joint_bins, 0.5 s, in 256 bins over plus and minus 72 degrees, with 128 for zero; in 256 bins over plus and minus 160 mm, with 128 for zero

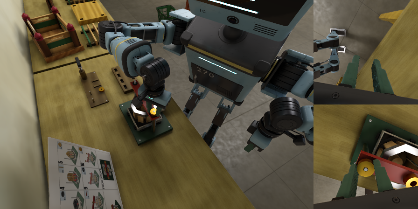R joints 129 32 -88 110 102 -95 -111, 449 -109 1004, 0 0 -100, 16 -99 0, 29. L joints 148 65 -108 139 -75 87 -24, 341 257 982, 0 0 -100, 99 -11 0, 24. Torso joints 391. Base. Camera 774 129 1566, -50 -35 -79, -60 80 3

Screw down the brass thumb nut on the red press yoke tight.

126 128 130 128 127 127 101 0 128 128 128 128 128 128 128 56 128 128 128 128
